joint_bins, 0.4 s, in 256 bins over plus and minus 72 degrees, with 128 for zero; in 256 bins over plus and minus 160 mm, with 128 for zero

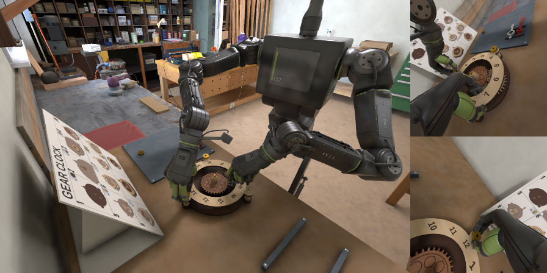R joints 79 19 -92 69 57 -51 43, 632 -41 910, -1 0 -100, 95 32 -1, 17, tips 15 30 124, 24 62 125, 6 63 125, -10 41 57, -21 41 52. L joints 36 27 -45 107 46 -73 0, 466 47 895, 2 -2 -100, -63 78 -2, 26, tips 15 -27 124, 23 -67 125, 6 -68 125, -10 -43 56, -22 -42 51. Torso joints 461. Base. Camera 886 252 1362, -63 -55 -54, -67 75 2

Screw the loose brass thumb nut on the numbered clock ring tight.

126 107 132 113 106 81 199 6 128 132 126 127 127 128 128 127 127 128 129 127 128 129 127 128 128 128 128 128 128 128 29 128 128 128 128 128 128 128 128 128 128 128 128 128 128 128 128 128 128 128
